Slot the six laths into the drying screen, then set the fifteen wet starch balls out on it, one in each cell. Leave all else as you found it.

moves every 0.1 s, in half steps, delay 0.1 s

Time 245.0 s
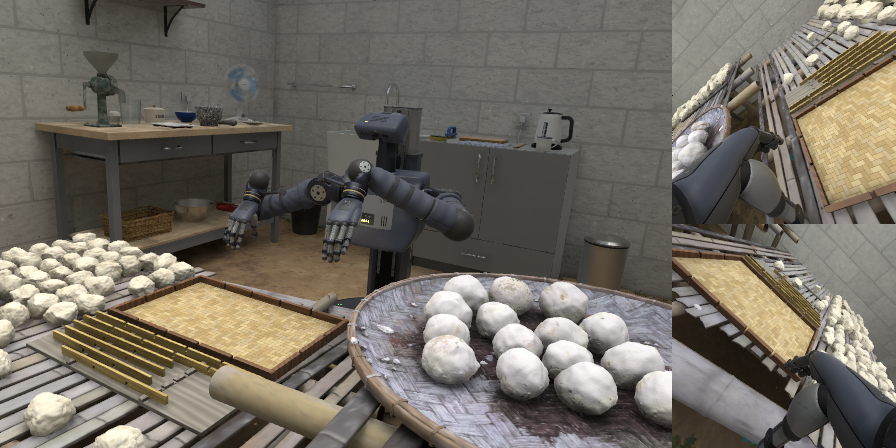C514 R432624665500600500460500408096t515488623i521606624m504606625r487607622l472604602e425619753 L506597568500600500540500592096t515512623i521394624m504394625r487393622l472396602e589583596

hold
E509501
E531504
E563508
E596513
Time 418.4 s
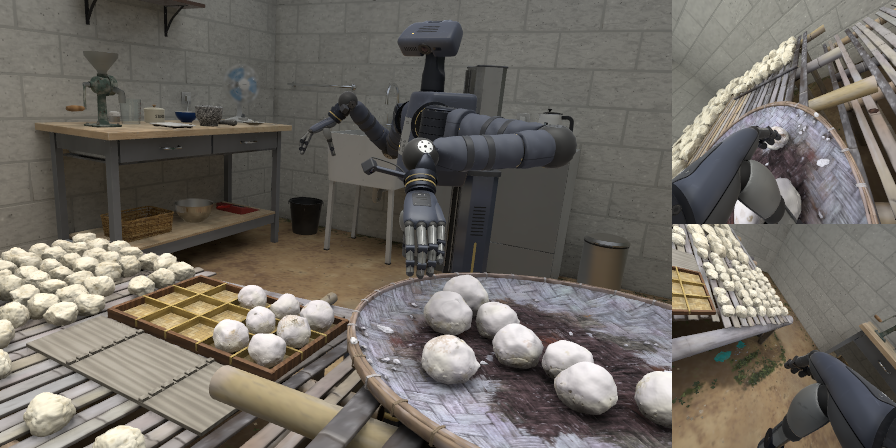C514 R486554741500600500400500496096t515488623i521606624m504606625r487607622l472604602e562550785 L542574479499600494502506600096t515520618i522386620m504385621r487385617l472387596e620521531

L562524493502484499500
L529530495
L509522498500498500500
hold
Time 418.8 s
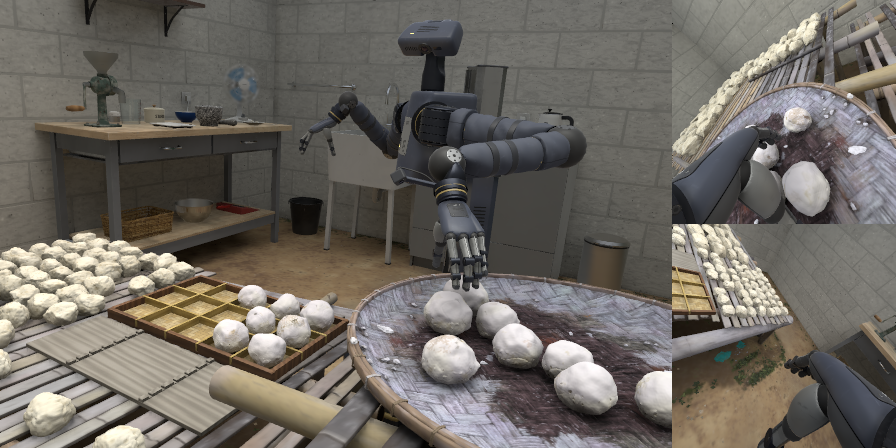C514 R487554741500600500400500496096t515488623i521606624m504606625r487607622l472604602e562551785 L557579477500600495489505599096t515520618i521386620m504385621r487385617l472387596e628521537

hold
hold
L496530501t500493504i500509505m500509505r500508505l500508505
L494562502t500489506i500512506m500513505r500512505l500510507
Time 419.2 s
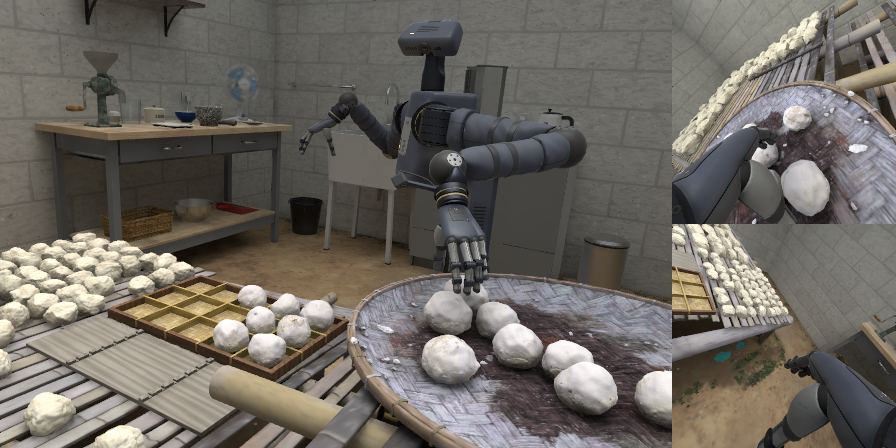C514 R487554741500600500400500496096t515488623i521606624m504606625r487607622l472604602e562550785 L557580477500600495489505599096t515520618i521386620m504385621r487385617l472387596e628521538

L496578501t500490505i500514505m500513504r500512504l500509506e483520488
L497578500t500490503i500513502m500512501r500512501l500508505e484524489
L500562500t500490501i500512500m500512500r500512500l500508504e490518493
L501542502i500510500m500512500r500511500l500508504e491512494
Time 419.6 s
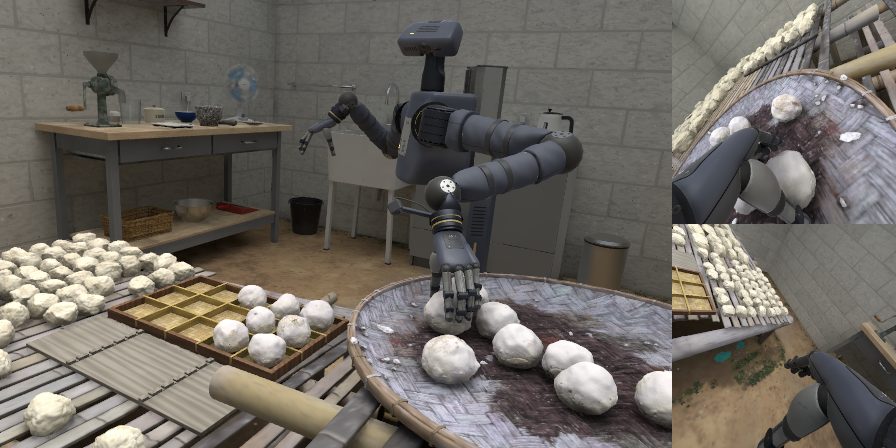C514 R486554741500600500400500496096t515488623i521606624m504606625r487607622l472604602e562551785 L556595477500600495489505599094t515509624i521402626m504399625r487399622l472398604e625525535

L500520500i500511500m500512500r500512500l500509504
Lt500491500i500505500m500508500r500505500l500508503
Lt500486501i500504500m500499500r501505500l500507502
Lt499497501i499500500m500501500r501506500l500505501
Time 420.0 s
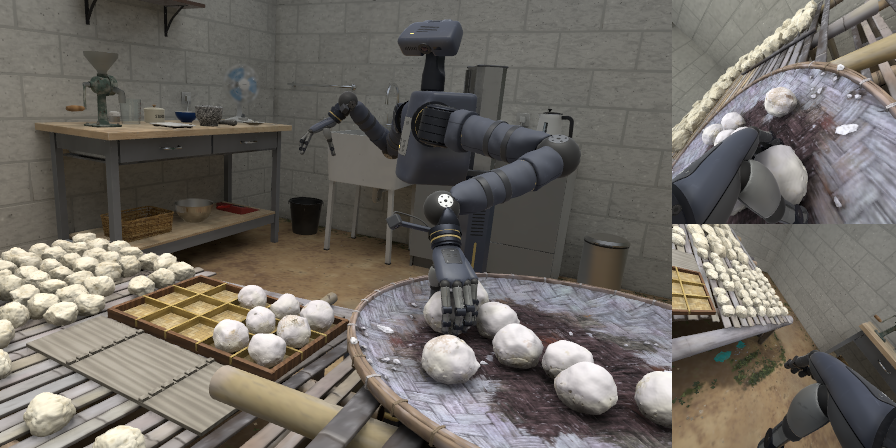C514 R486554741500600500400500496096t515488623i521606624m504606625r487607622l472604602e562551785 L556600477500600494489506599078t516503624i521413626m504408625r487410622l472409609e624526535

L500502503t499494501i499503500m500503500r501503500l500503500
Lt500490501i499506500m500505500r500501500
Lt500485501i500508500m500506500r500502500
L500496503
L500482503
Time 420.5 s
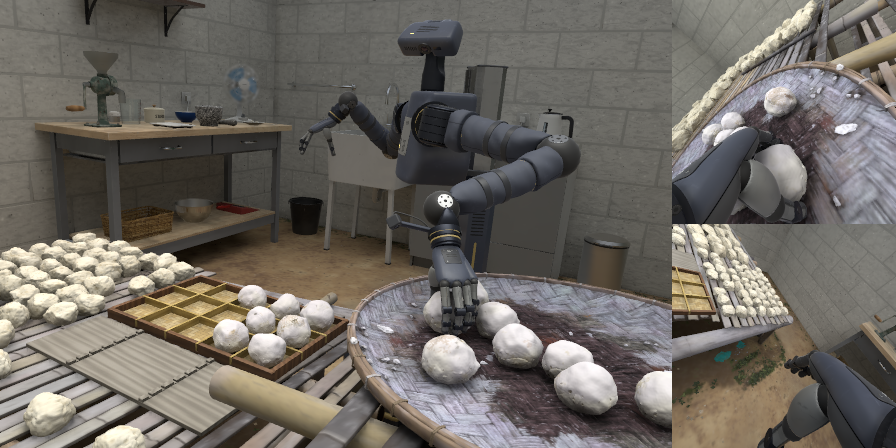C514 R486554741500600500400500496096t515488623i521606624m504606625r487607622l472604602e562551785 L556600477500600494489506599073t516499624i521412625m504407625r487409621l472414609e624526535

L500456500
L500422500
L500402503e513480510
L501402502e513482510
